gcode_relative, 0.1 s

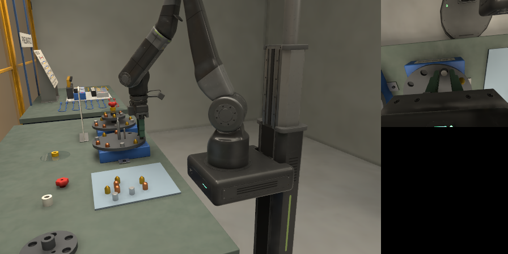R 311 -260 82, 0 0 -100, 0 100 0, 24. Base. Camera 503 847 417, -33 -90 -27, -94 34 -2

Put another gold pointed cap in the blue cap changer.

G91 G1 X2.1 Y9.7 Z6.0 A0.0 B0.0 C0.0 S29.4
